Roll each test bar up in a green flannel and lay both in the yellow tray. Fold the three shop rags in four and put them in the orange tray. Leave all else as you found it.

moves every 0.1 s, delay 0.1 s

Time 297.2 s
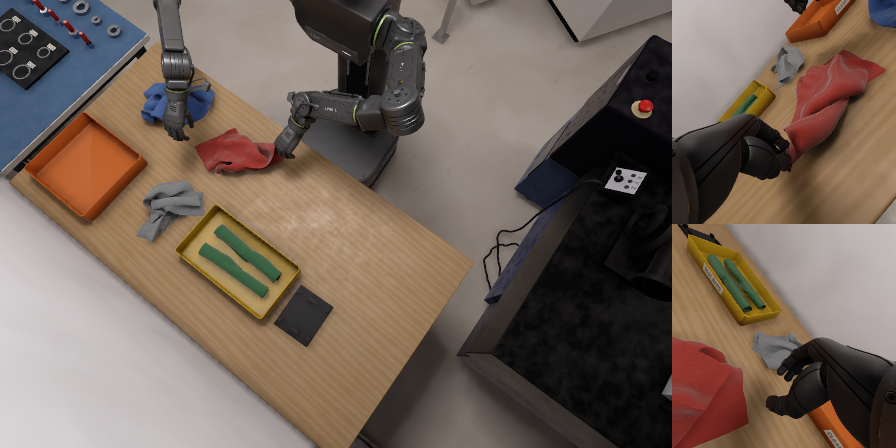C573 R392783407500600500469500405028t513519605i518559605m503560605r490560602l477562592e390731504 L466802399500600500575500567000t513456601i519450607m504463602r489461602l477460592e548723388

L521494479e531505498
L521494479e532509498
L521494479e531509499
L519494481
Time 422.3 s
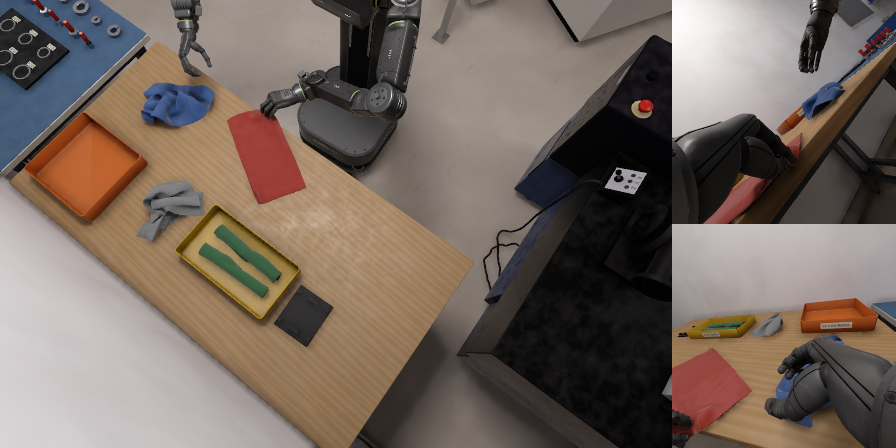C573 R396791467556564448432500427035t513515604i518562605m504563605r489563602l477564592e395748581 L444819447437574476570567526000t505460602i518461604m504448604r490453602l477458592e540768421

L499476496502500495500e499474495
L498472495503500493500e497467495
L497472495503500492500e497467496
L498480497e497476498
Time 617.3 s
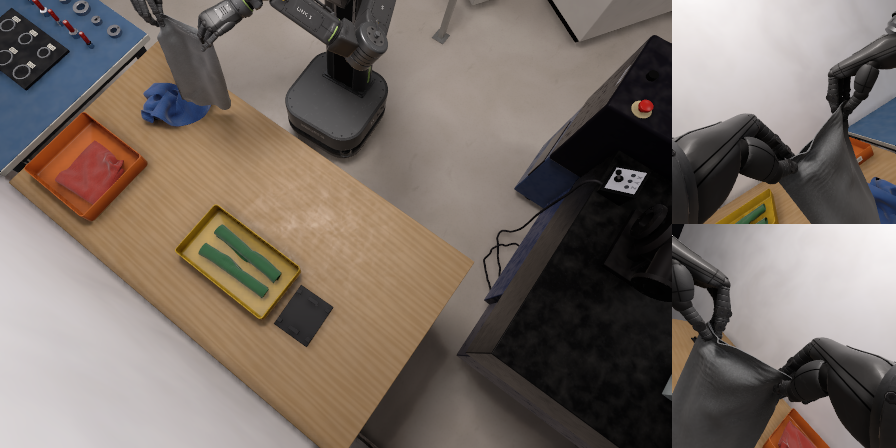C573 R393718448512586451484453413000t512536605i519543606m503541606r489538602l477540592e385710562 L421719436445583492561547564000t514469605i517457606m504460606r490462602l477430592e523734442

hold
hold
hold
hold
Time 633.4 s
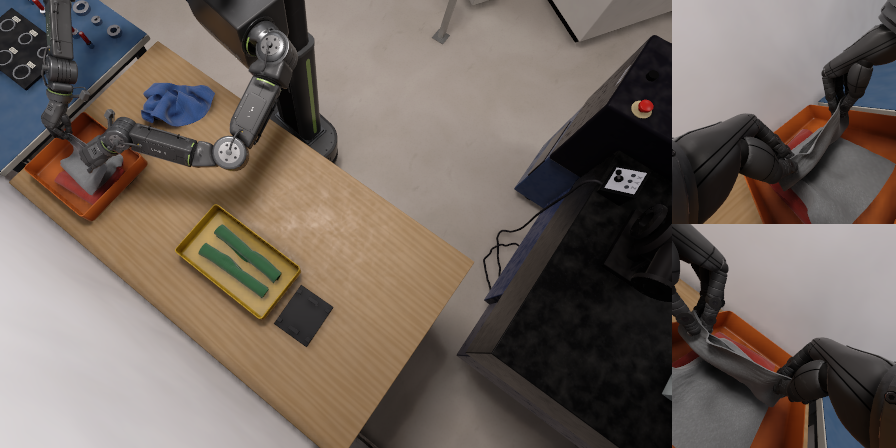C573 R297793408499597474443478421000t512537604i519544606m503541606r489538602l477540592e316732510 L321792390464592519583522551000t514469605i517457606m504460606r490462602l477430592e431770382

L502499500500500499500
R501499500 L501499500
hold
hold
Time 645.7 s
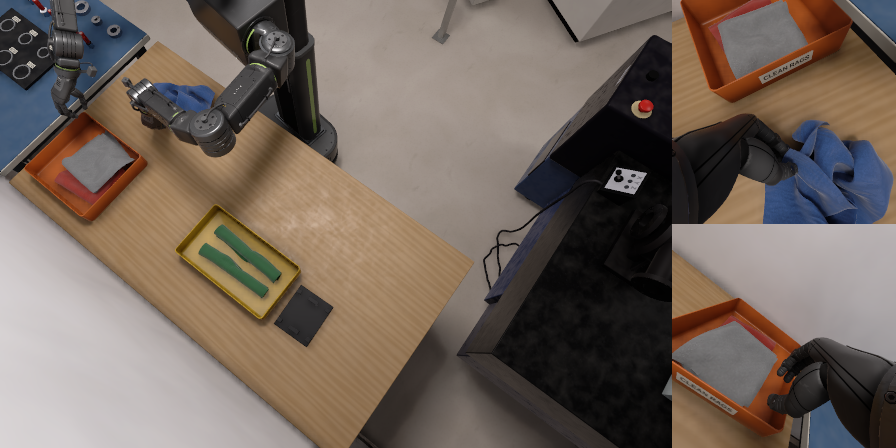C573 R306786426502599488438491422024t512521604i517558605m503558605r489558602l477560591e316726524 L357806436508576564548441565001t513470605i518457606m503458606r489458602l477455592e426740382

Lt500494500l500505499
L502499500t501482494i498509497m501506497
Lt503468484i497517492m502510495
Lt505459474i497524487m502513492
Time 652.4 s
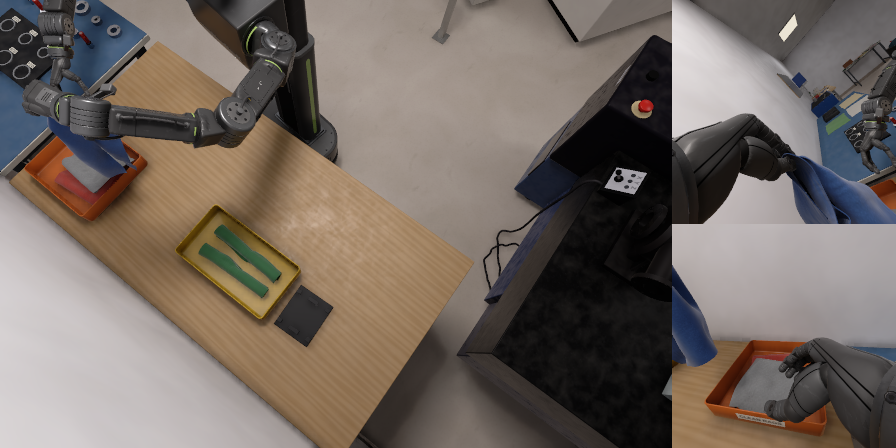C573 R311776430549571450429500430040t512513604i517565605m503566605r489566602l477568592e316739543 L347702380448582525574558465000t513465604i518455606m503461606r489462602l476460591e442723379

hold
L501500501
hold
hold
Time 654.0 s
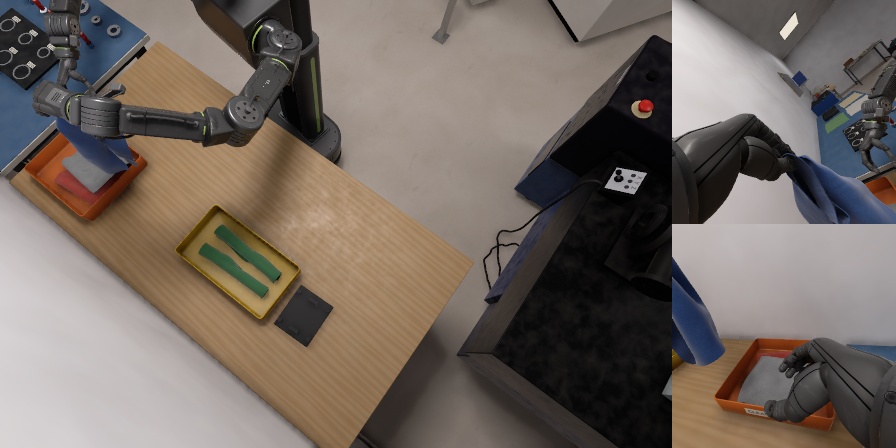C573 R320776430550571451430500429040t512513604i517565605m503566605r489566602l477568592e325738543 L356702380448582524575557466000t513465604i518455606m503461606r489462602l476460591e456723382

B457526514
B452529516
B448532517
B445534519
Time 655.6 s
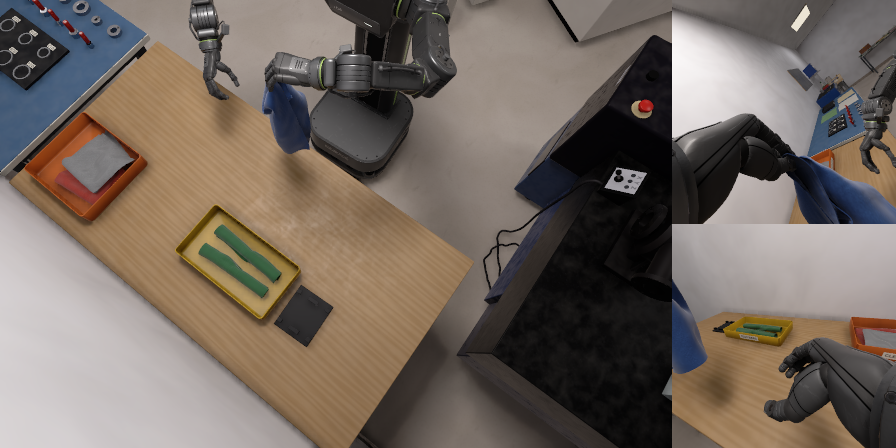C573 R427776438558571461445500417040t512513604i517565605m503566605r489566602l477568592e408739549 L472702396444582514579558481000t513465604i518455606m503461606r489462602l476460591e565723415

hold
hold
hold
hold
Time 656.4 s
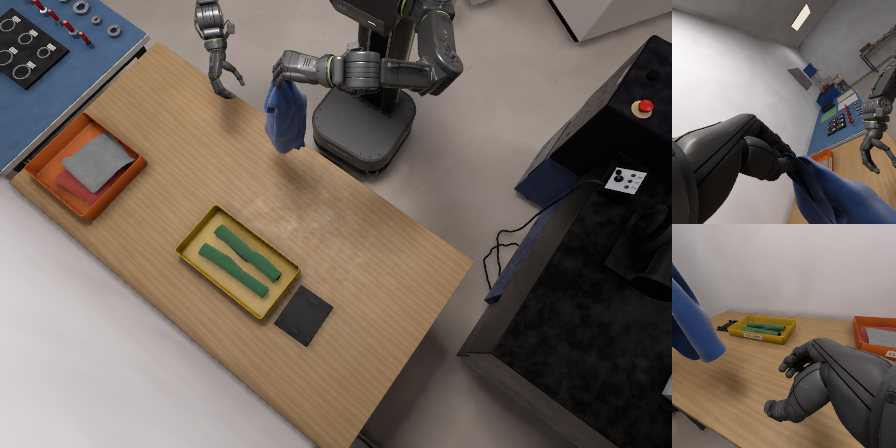C573 R428776438559571461445500417040t512513604i517565605m503566605r489566602l477568592e409739550 L473702396444582513580558481000t513465604i518456606m503461606r489462602l476460591e567723415

hold
hold
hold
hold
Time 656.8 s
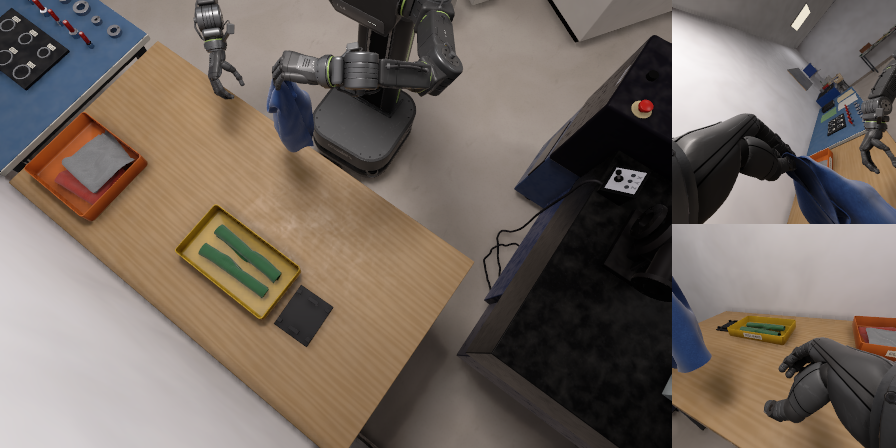C573 R428776438559571461445500417040t512513604i517565605m503566605r489566602l477568592e409739550 L473702396444582514580557481000t513465604i518456606m503461606r489462602l476460591e567723415

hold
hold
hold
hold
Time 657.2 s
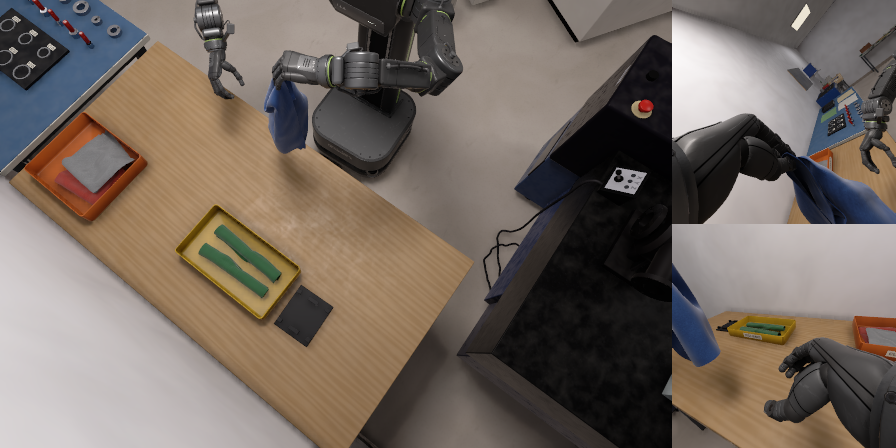C573 R428776438559571461445500417040t512513604i517565605m503566605r489566602l477568592e409739550 L473702396444582514580557481000t513465604i518456606m503461606r489462602l476460591e567723415

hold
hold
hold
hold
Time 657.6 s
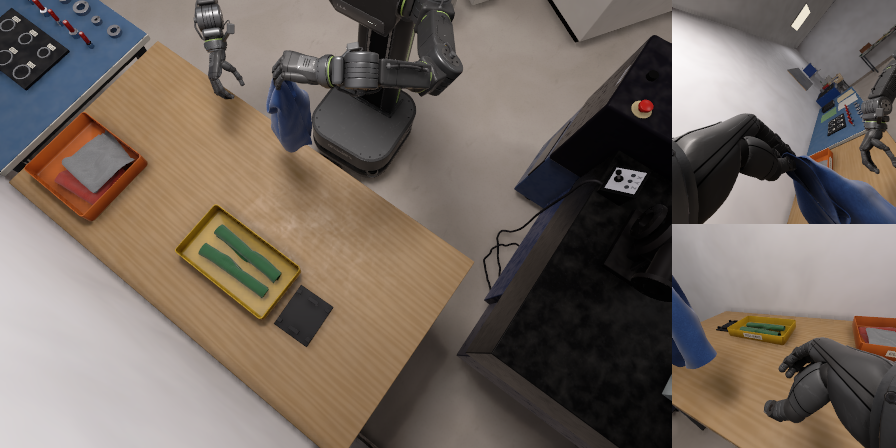C573 R428776438559571461445500417040t512513604i517565605m503566605r489566602l477568592e409739550 L473702396444582514580557481000t513465604i518456606m503461606r489462602l476460591e567723415

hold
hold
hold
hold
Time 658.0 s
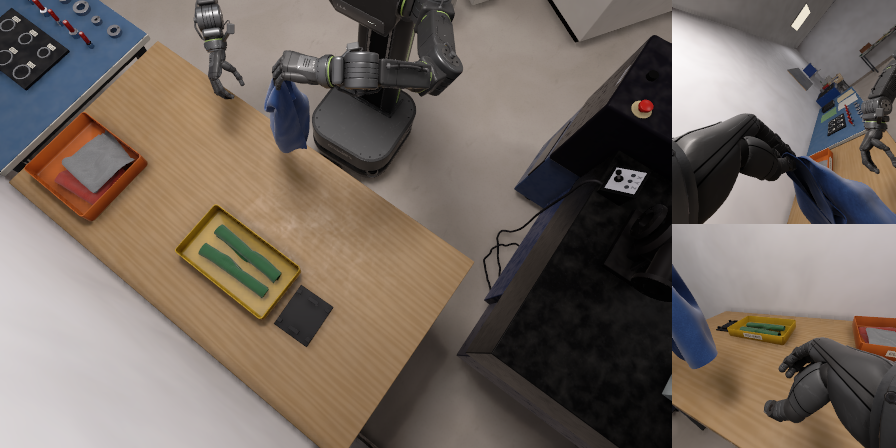C573 R428776438559571461445500417040t512513604i517565605m503566605r489566602l477568592e409739550 L473702396444582514580557481000t513465604i518456606m503461606r489462602l476460591e567723415

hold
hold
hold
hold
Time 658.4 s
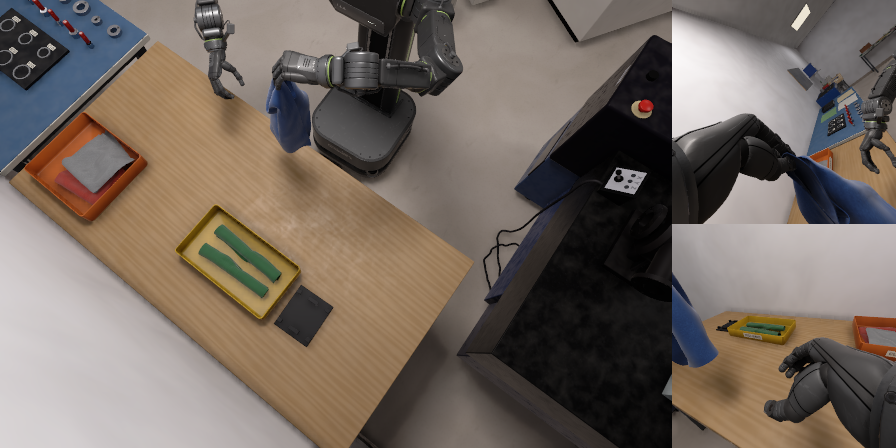C573 R428776438559571461445500417040t512513604i517565605m503566605r489566602l477568592e409739550 L473702396444582514580557481000t513465604i518456606m503461606r489462602l476460591e567723415

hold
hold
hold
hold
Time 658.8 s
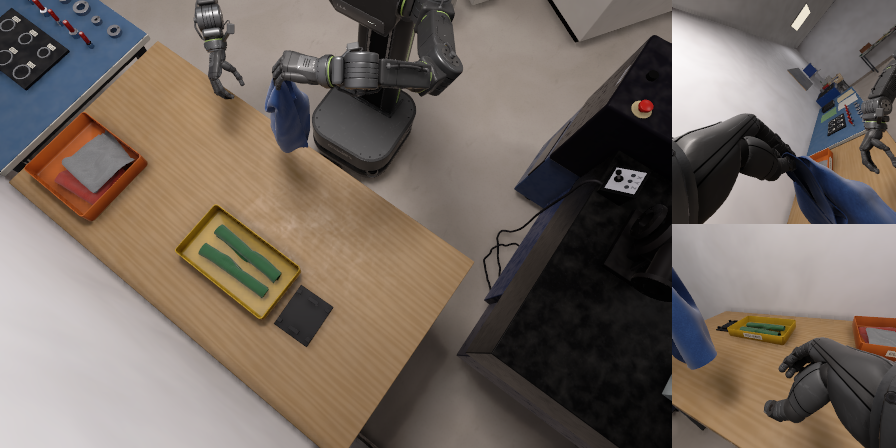C573 R428776438559571461445500417040t512513604i517565605m503566605r489566602l477568592e409739550 L473702396444582514580557481000t513465604i518456606m503461606r489462602l476460591e567723415

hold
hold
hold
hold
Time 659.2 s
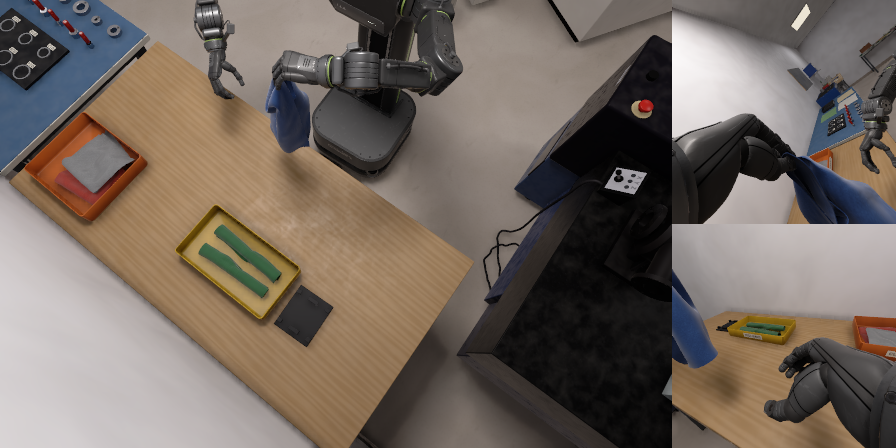C573 R428776438559571461445500417040t512513604i517565605m503566605r489566602l477568592e409739550 L473702396444582514580557481000t513465604i518456606m503461606r489462602l476460591e567723415

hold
R505501500498503499500t500503500i500498500m500497500r500497500l500497500 L501499501500494501500
R509502499496505497500t500505500m500498500 L501498500499488501500
R513503499495506496500t501513498i500494499m500496499 L501498500499483501500
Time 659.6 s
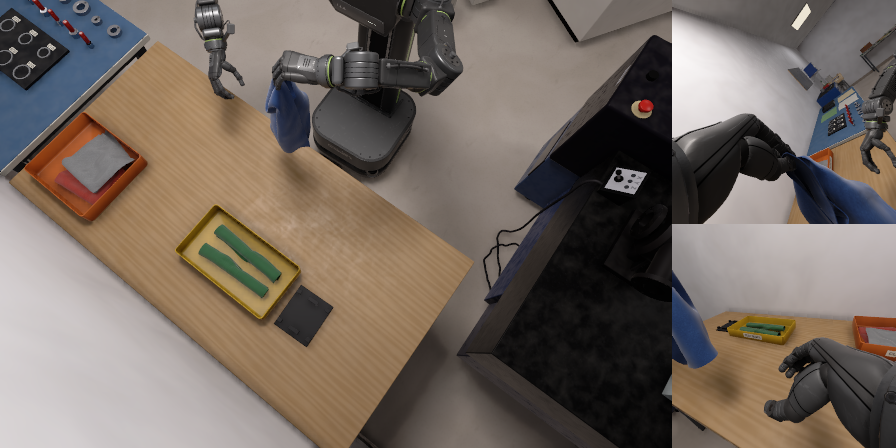C573 R428776438559571460444500417039t512513604i517565605m503565605r489566602l477567592e409739550 L473702396444582513580557482000t513465604i518456606m503461606r489462602l476460591e567723415

R514503499495506496500t500502500i500499500m500499500 L502497500499482501500
R515503499495507496500t500497500 L501497500499482502500
R514503498495507496500 L501498500499482502500
R514503498494507495500 L501498499499482502500
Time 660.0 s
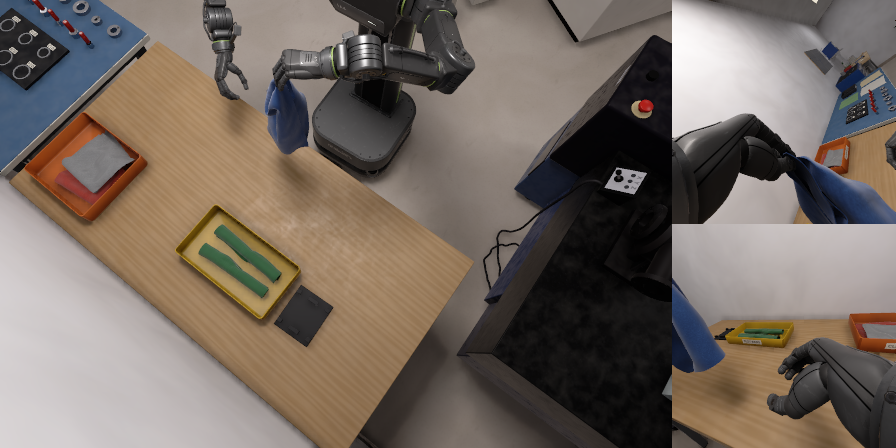C573 R432777437558565452438498422031t513519604i517562605m503563605r489563602l477565592e408740550 L473702395442581500581558499000t513465604i518456606m503461606r489462602l476460591e574721416

R514503498494507495500 L500498500499482502500e514485507
R514503499494507495500 L500498500499482502500
R513503499494507496500 L500497500499482501500
R513503499494507496500 L501498500499482501500
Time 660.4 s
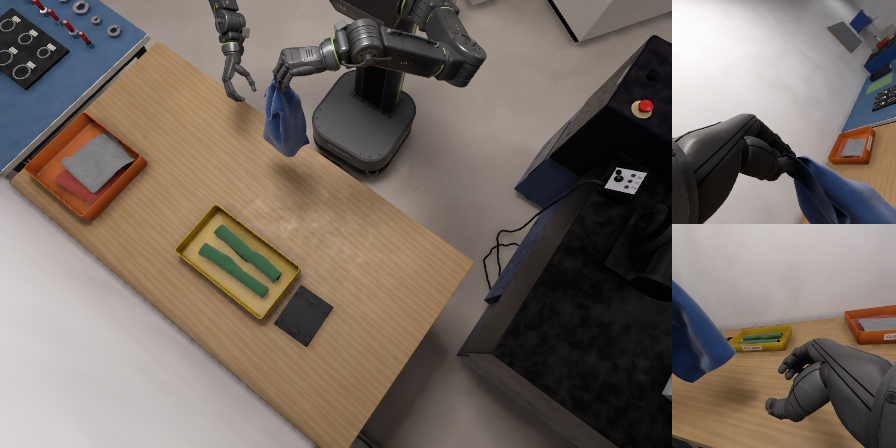C573 R437778436557558442431496428034t513516604i517563605m503563605r489563602l477565592e408747550 L473701394442580484578560518000t513465604i518456606m503461606r489462602l476460591e581715419

R514503498494507495500 L500498500499482501500
R514503498494507495500 L500498500499482501500
R514503498495507495500e500514493 L500498499499482501500
R513504499495507496500e501513492 L500498499499482502500e496484510
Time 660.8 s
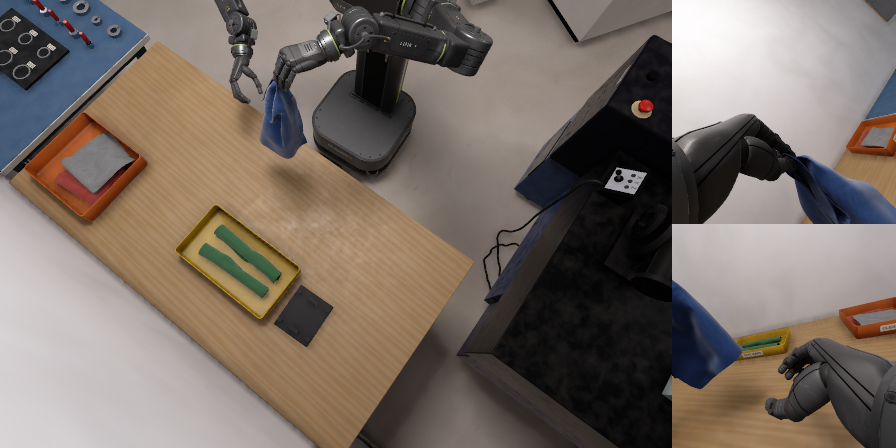C573 R441779435555552434425496434035t513516604i517563605m503563605r489563602l477565592e408752549 L472701393445579473573561532000t513465604i518455606m503461606r489462602l476460591e582711421

R513504498494507496500 L500497500499482502500
R514503498494507496500 L499497500499482502500
R514503498494507495500 L499497500499482501500
R514503498494507495500 L499498499499482501500
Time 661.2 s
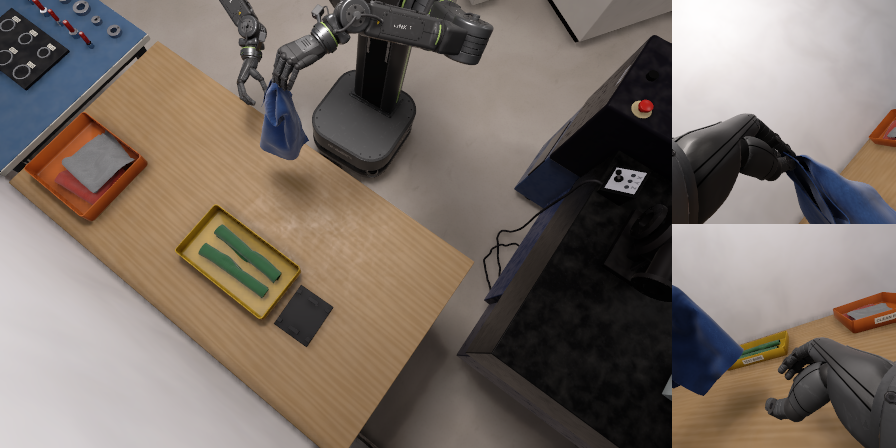C573 R446781433551544426419495442035t513516604i517563605m503563605r489563602l477565592e408758546 L472700392452578460561563547000t513464604i518455606m503461605r489462602l476460591e579705425

R514503498494507496500 L500497499499481501500
R514503498494507496500 L500497500498481502500
R514503499495506496500 L499497500498482502500
R514503498495507496500e506523487 L499497500498482501500
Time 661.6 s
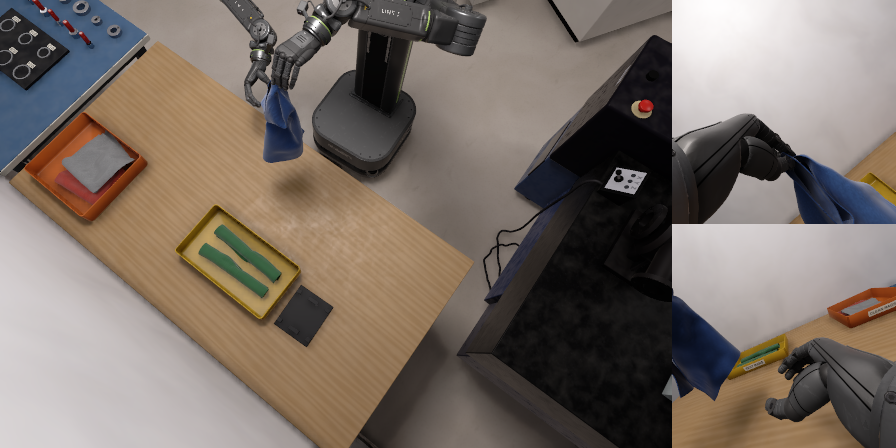C573 R450782432547536419414496449035t513516604i517563605m503563605r489563602l477565592e409764542 L472699391461576449548565559000t513464604i518455606m503462605r489462602l476460591e574701428

R514504498495507496500e508526487 L499498499499482501500e478486512
R514504498494507495500e509528487 L499498499499482501500e477484516
R514504498494507495500e510527487 L499498499499482501500e476482520
R514503498494507495500e511527487 L499498499499481501500e475481522
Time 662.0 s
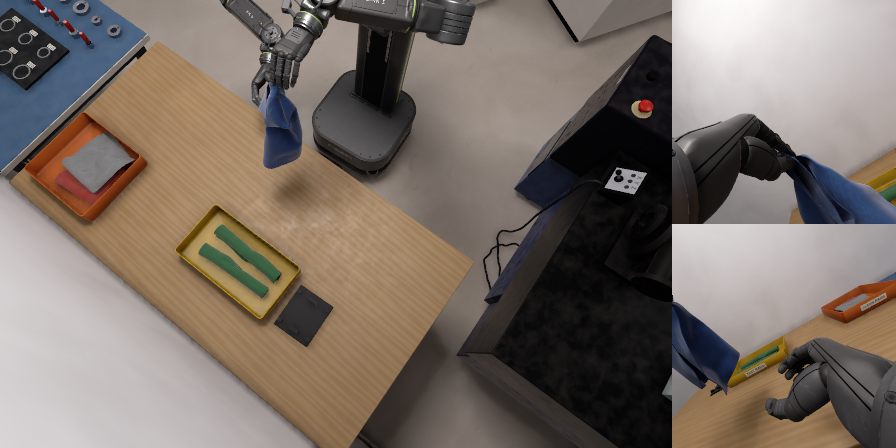C573 R454783431542529414411498455035t513516604i517563605m503563605r489563602l477565592e411771538 L471699390470575442536566566000t513463604i518455606m503462605r489462602l476460591e568697431

R513503498495507496500e512526487 L499497499499482501500e475483522
R509502499496505497500 L500497500499487501500
R506501500
hold
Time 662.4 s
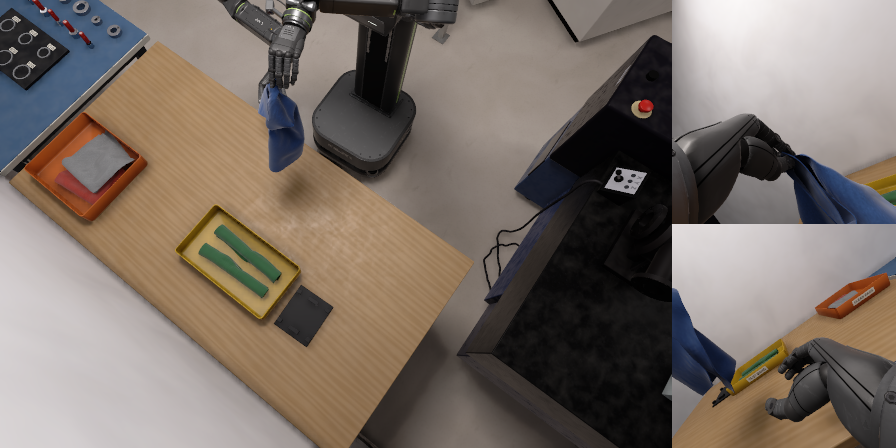C573 R458784430536521409407500463035t513516604i517563605m503563605r489563602l477565592e415780534 L471698389482574436520567572000t513463604i518454607m503462605r489462602l476460591e560691438

hold
hold
hold
hold
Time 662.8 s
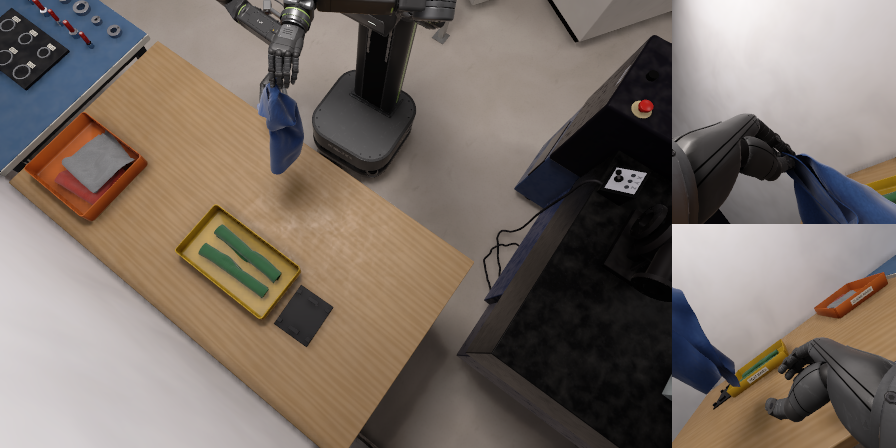C573 R459784430536521409407500463035t513516604i517563605m503563605r489563602l477565592e416780534 L471698389483574435520567572000t513463604i518454607m503462605r489462602l476460591e560691438

hold
hold
hold
hold
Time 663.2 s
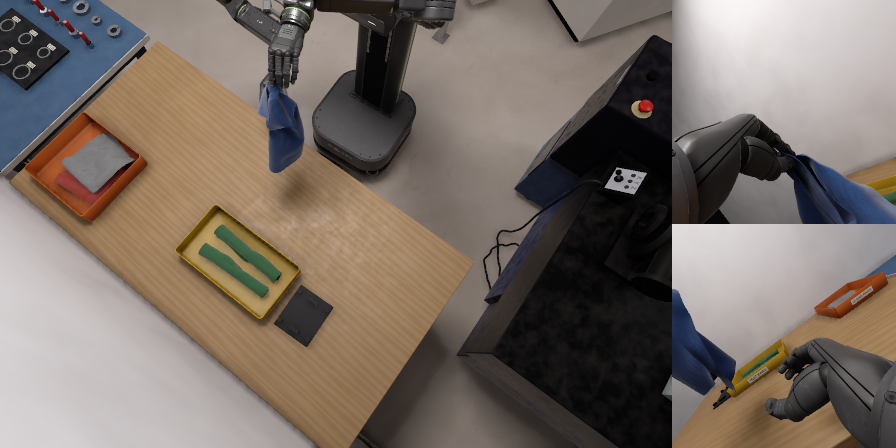C573 R459784430536521409407500463035t513516604i517563605m503563605r489563602l477565592e416780534 L471698389483574435520567572000t513463604i518454607m503462605r489462602l476460591e560691438

hold
hold
hold
hold
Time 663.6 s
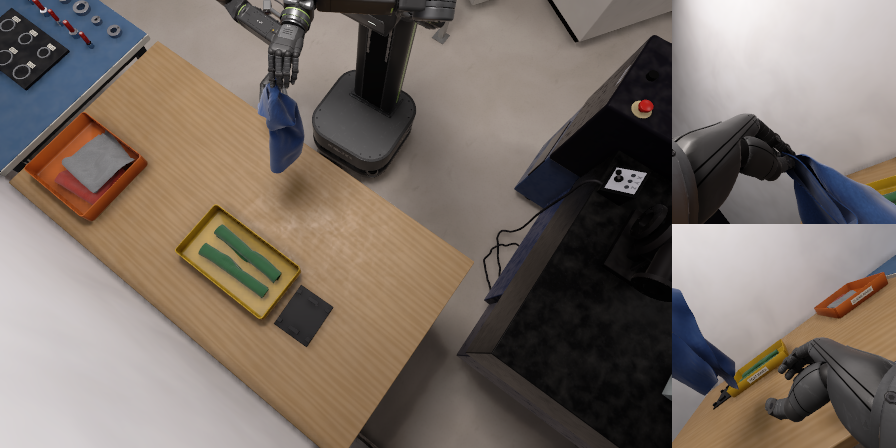C573 R459784430536521409407500463035t513516604i517563605m503563605r489563602l477565592e416780534 L471698389483574435520567572000t513463604i518454607m503462605r489462602l476460591e560691438

hold
hold
hold
hold
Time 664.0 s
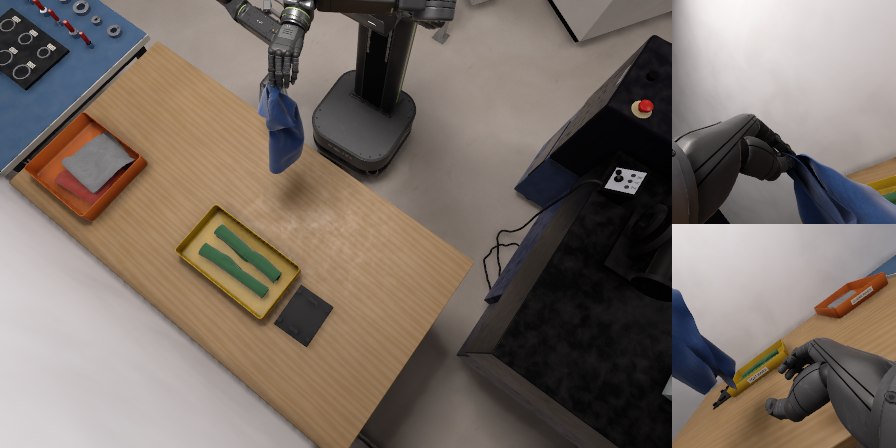C573 R459784430536521409407500463035t513516604i517563605m503563605r489563602l477565592e416780534 L471698389483574435520567572000t513463604i518454607m503462605r489462602l476460591e560691438

hold
R502499490498500500500t500502500i500499500m500499500r500498500l500498500e505508493
R504498479496500499500t501510498i500495499m500497499e511517485
R506498471495500498500t500502500i500499500m500499500e516523480
R506498469495500498500t501510498i500495499m500496499e519525479
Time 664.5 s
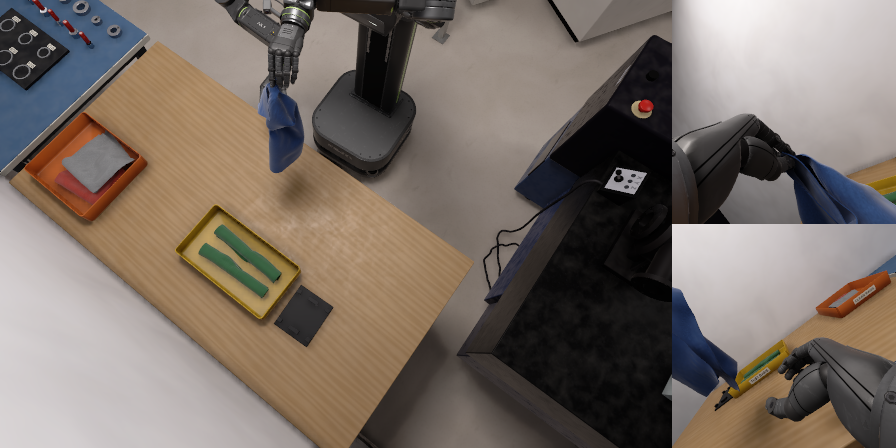C573 R459783426537518409407500463027t513521603i517560605m503561605r489562602l477564592e418785530 L471698390483574435520567572000t513463604i518454607m503462605r489462602l476460591e560691438

R506498469495500498500t500497501i500501500m500499500e521525480
R505498470494500498500t500503500i500498500m500499500e523525480
R505498470494500498500t499494502i500502501m500501501e525524480
R506498470495500498500e526523479
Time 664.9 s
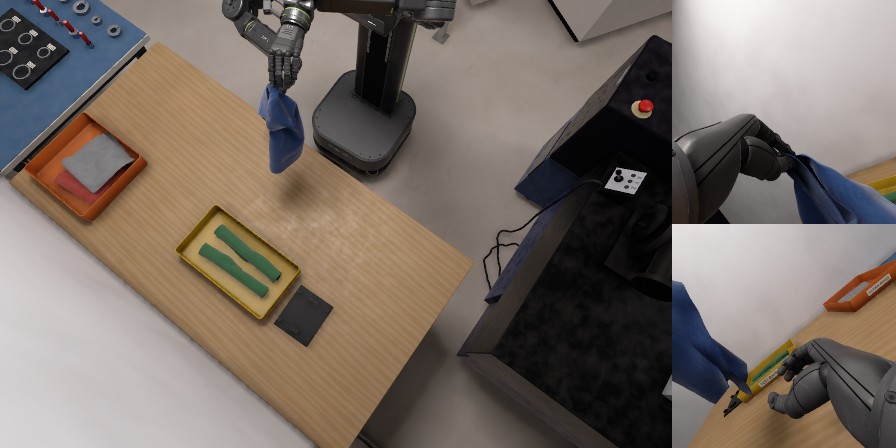C573 R461783416537512408407500462025t513522604i517559605m503560605r489561602l477563592e424791525 L471698389483574435520567572000t513463604i518454607m503462605r489462602l476460591e560691438

R507498472e526520479
R508497475498501499500e526518480
R510497477e526515480
R510497479e525513481
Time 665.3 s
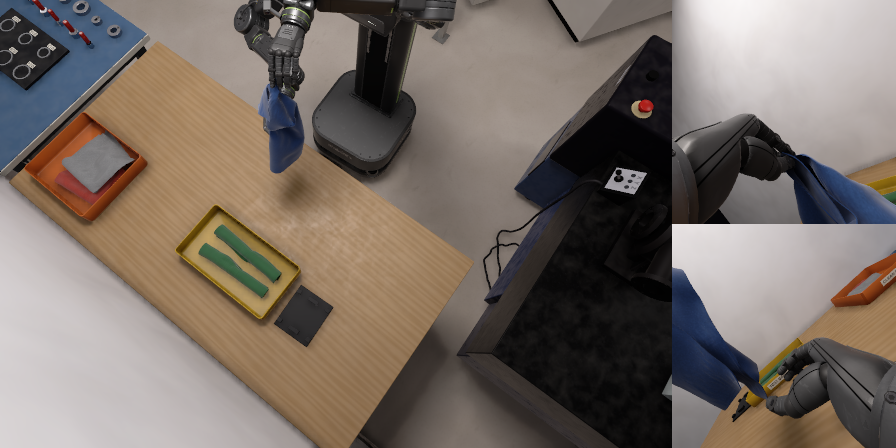C573 R463782405538507408407500462030t512518605i517560605m503561606r489561602l477563592e435799516 L471698389483574435520567572000t513463604i518454607m503462605r489462602l476460591e560691438

R509498482
R507498485
R506498487
R505498488
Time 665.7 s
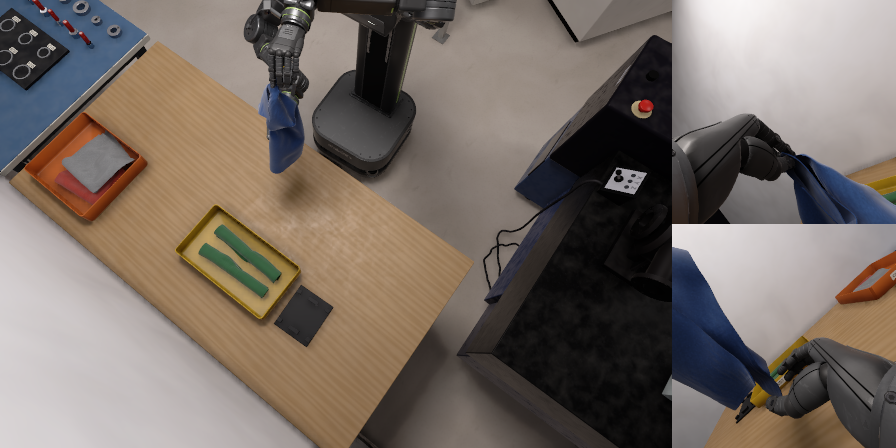C573 R466781399537507407407500463030t512518605i517560605m503561606r489561602l477563592e440801512 L471698389483574435520567572000t513463604i518454607m503462605r489462602l476460591e560691438

R504498492
hold
hold
hold
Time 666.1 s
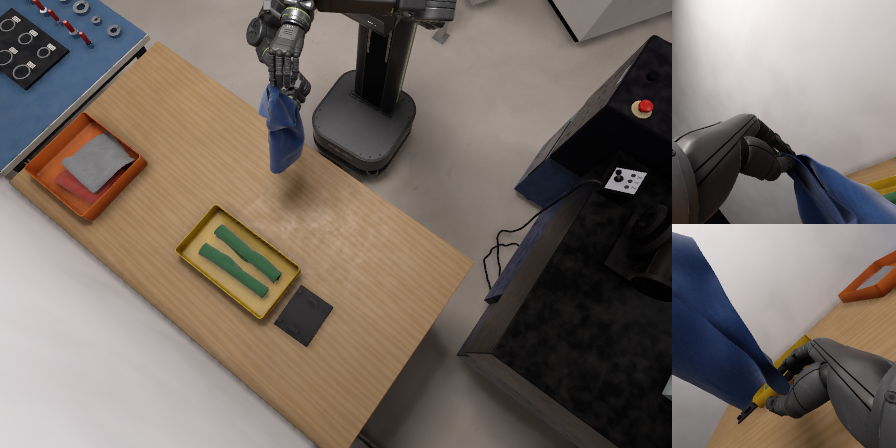C573 R467781395537507407407500463030t512518605i517560605m503561606r489561602l477563592e442801509 L471698389483574435520567572000t513463604i518454607m503462605r489462602l476460591e560691438

hold
hold
R500500501
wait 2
R500499501t500507500i500495500m500494500r500495500l500494500
hold
Rt500507500i500495500m500494500r500495500l500495500
Rt500506500i500495500m500494500r500495500l500495500
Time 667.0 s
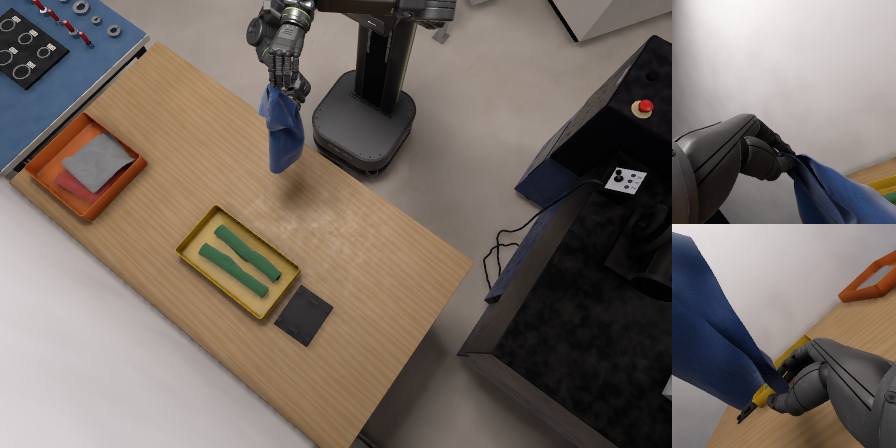C573 R467781395537507407407500463020t512524605i517556605m503555606r489557602l477558592e442801509 L471698389483574435520567572000t513463604i518454607m503462605r489462602l476460591e560691438

Rt500506500i500495500m500494500r500495500l500495500
Rt500506500i500495500m500494500r500495500l500495500
Rt500506500i500495500m500494500r500495500l500495500
Rt500506500i500495500m500494500r500495500l500495500
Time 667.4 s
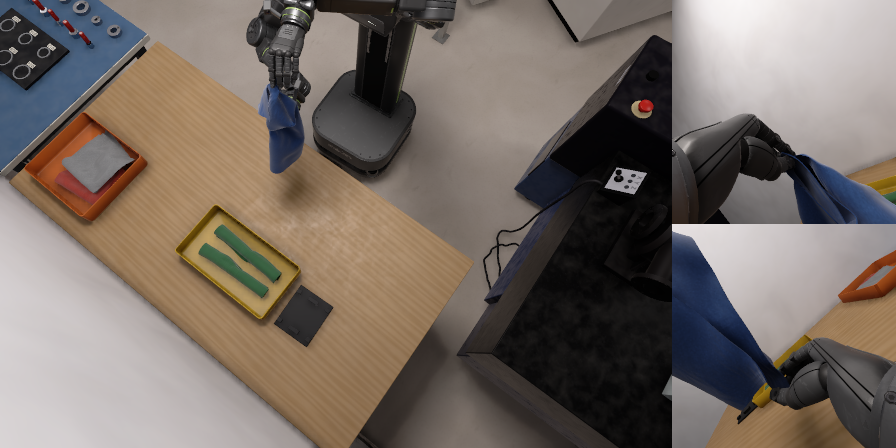C573 R467781395537507407407500463007t513530605i517551605m503549606r489551602l477553592e442801509 L471698389483574435520567572000t513463604i518454607m503462605r489462602l476460591e560691438

Rt500506500i500494500m500494500r500495500l500495500
Rt500507499i500494500m500494499r500495500l500495500
Rt500507499i500494499m500493499r500495500l500495500
Ri500492498r500495500l500495500
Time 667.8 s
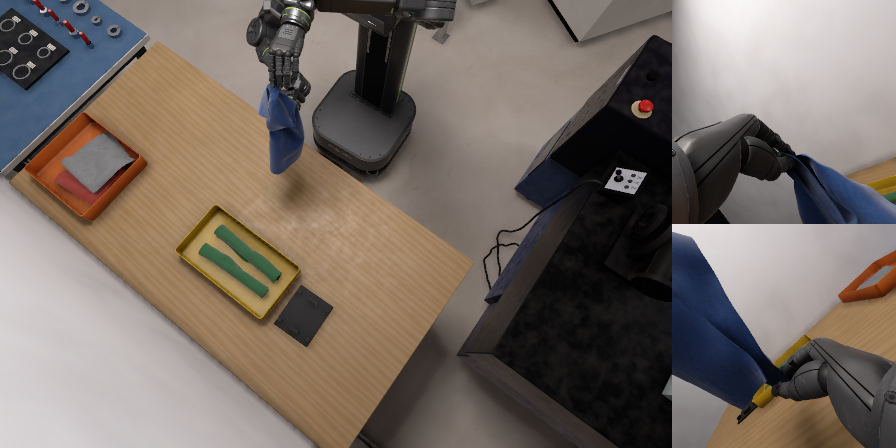C573 R467781395537507407407500463000t512534606i518546606m503543606r489546602l477547592e442801509 L471698389483574435520567572000t513463604i518454607m503462605r489462602l476460591e560691438

Rt501513496i499491497m501494497r500494500l500494500
Rt504530488i498484493m501491495
Rt506542476i497477488m502487492
Rt507545473i497475487m502486492
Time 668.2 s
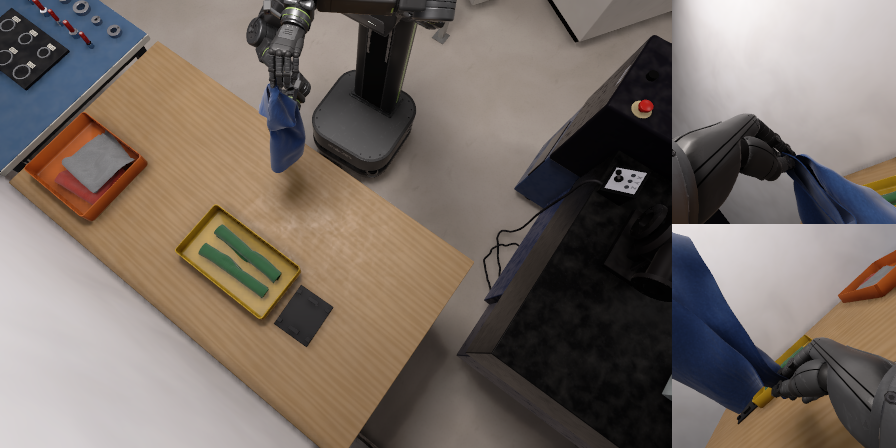C573 R467781395537507407407500463000t512534606i518544606m503541607r489539602l476541592e442801509 L471698389483574435520567572000t513463604i518454607m503462605r489462602l476460591e560691438

hold
hold
hold
hold
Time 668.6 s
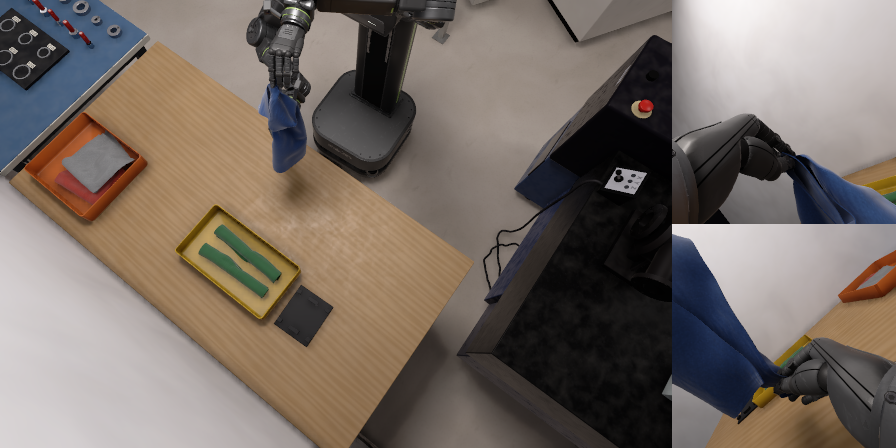C573 R467781395537507407407500463000t511537605i518543606m503540606r489538602l476540592e442801509 L471698389483574435520567572000t513463604i518454607m503462605r489462602l476460591e560691438

hold
hold
hold
hold
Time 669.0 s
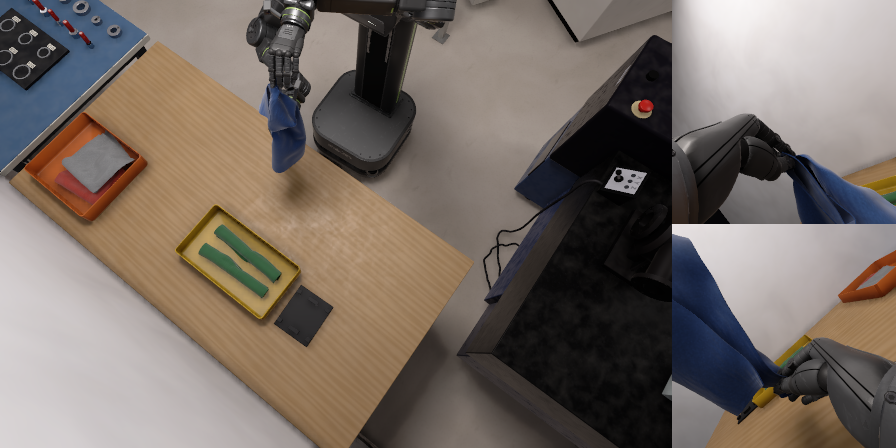C573 R467781395537507407407500463000t511537605i518543606m503540606r489538602l477540592e442801509 L471698389483574435520567572000t513463604i518454607m503462605r489462602l476460591e560691438

hold
hold
hold
hold
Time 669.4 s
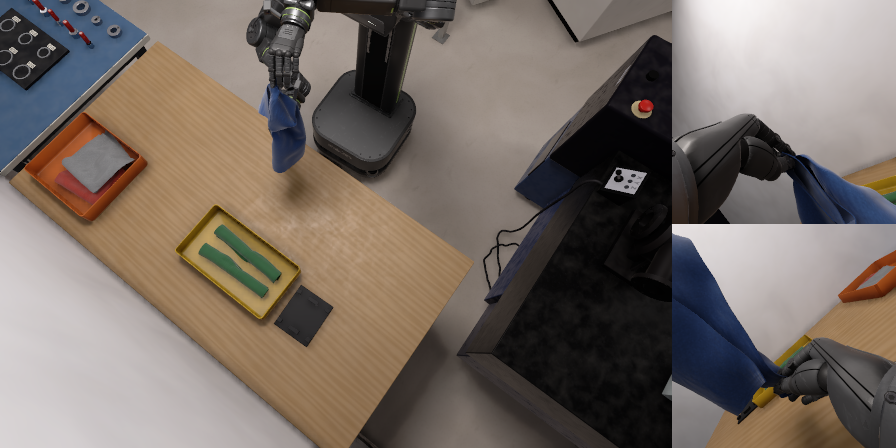C573 R467781395537507407407500463000t511537605i518543606m503540606r489538602l477540592e442801509 L471698389483574435520567572000t513463604i518454607m503462605r489462602l476460591e560691438

hold
hold
hold
hold
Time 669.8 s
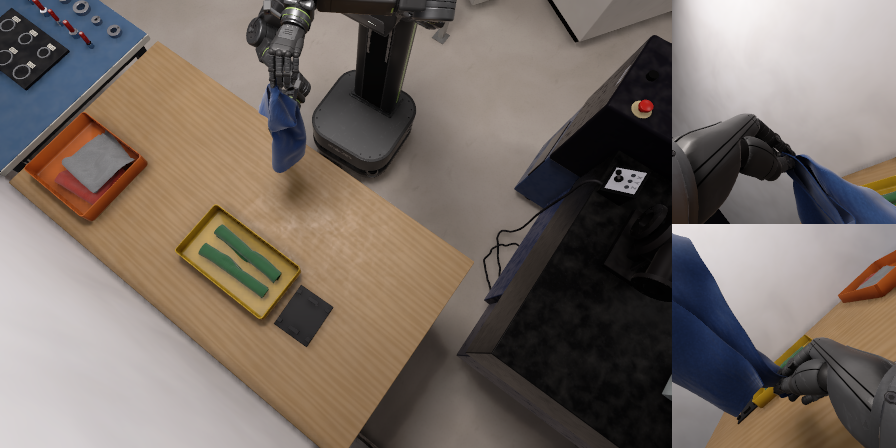C573 R467781395537507407407500463000t511537605i518543606m503540606r489538602l477540592e442801509 L471698389483574435520567572000t513463604i518454607m503462605r489462602l476460591e560691438

hold
hold
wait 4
R496496504501500503500 L506499498501501501500e506497502
R491491507502500505500 L512499494503502501500e512495503
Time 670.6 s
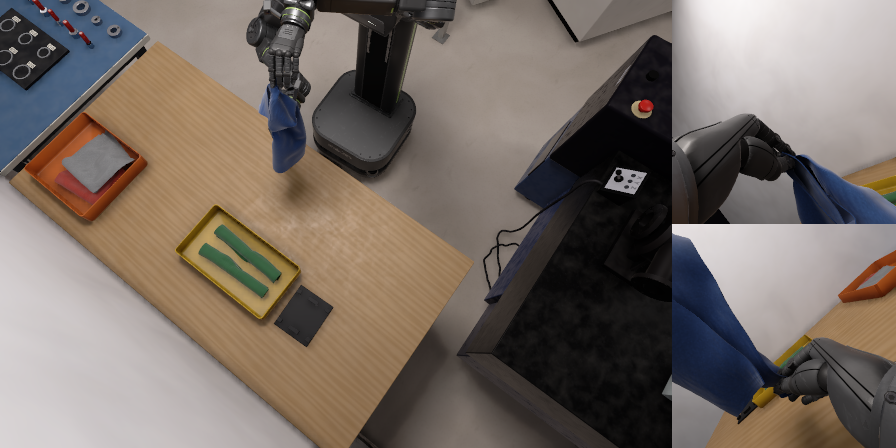C573 R467781396537508407407500463000t511537605i518543606m503540606r489538602l476540592e441801509 L472698389482574436520567572000t513463604i518454607m503462605r489462602l476460591e560691439

R487487509504500507500 L517499491505503502500e518497500
R486484510504500509500 L519499490506503502500
R485482511505499510500 L520500489507504502500
R484480511505499510500 L521502488507504502500
